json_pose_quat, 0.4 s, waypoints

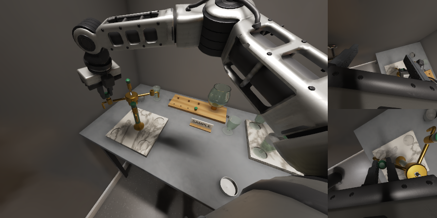R 526 60 263, 29 17 -94, 49 -87 -1, 19. L 472 234 546, 67 21 -71, 29 -96 0, 110. Base. Head -20 43. Camera 118 -29 510, 69 -25 -68, -35 -94 0
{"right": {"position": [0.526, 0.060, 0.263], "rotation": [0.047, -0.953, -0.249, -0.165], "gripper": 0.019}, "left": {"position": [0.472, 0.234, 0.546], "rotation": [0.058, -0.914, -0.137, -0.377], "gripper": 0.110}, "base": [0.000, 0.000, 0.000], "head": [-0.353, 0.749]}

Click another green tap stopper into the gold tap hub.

{"right": {"position": [0.529, 0.064, 0.238], "rotation": [0.014, -0.954, -0.255, -0.158], "gripper": 0.000}}
